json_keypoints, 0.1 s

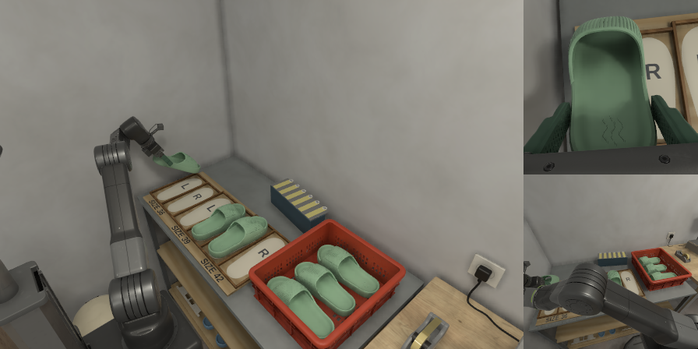R 461 661 217, 47 -1 -88, -2 -100 0, 84. Base. Camera -20 -688 1034, 51 65 -56, 78 -63 -3
{"arm": {"points": [404.8, 662.7, 322.5, 462.3, 713.5, 216.6, 460.3, 609.4, 216.7]}, "base": [0.0, 0.0, 0.000]}

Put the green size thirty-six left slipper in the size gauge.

{"arm": {"points": [401.3, 677.8, 303.0, 459.3, 726.5, 197.7, 456.7, 627.9, 196.9]}, "base": [-0.1, -0.1, 0.000]}
